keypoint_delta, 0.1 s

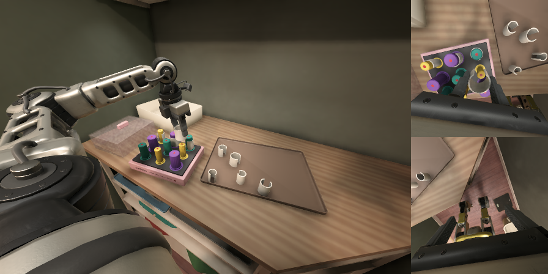R 283 164 23, 0 100 0, 72 0 -70, 110. L -93 266 440, 11 99 9, 69 -1 -72, 43. Base. Head 44 34. Camera 434, 0 56 83, 100 0 0

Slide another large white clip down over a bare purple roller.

R500500500 L450499515497500503503500497 B500500500
